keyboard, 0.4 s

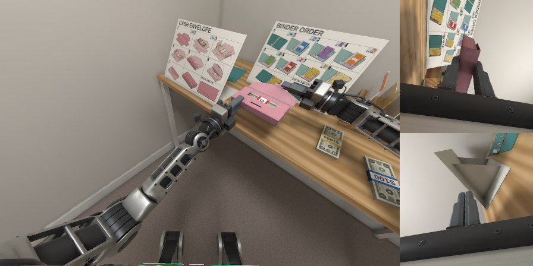R 318 273 474, -69 0 72, 39 84 37, 0. L 139 300 406, 70 -17 69, -13 -98 -12, 24. Base. Camera 1200, 0 75 66, 100 0 0

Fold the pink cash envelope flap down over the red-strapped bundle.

R> a8 r6 s6 i30 l32 x1 L> x9
